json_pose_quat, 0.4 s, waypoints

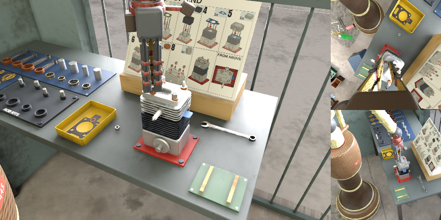R 529 168 227, 0 0 -100, 20 98 0, 20. Camera 403 -329 542, 24 75 -62, 95 -31 -1
{"arm": {"position": [0.529, 0.168, 0.227], "rotation": [0.000, 0.100, 0.995, -0.002], "gripper": 0.020}}

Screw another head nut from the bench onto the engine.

{"arm": {"rotation": [0.001, 0.102, 0.995, -0.002], "gripper": 0.008}}
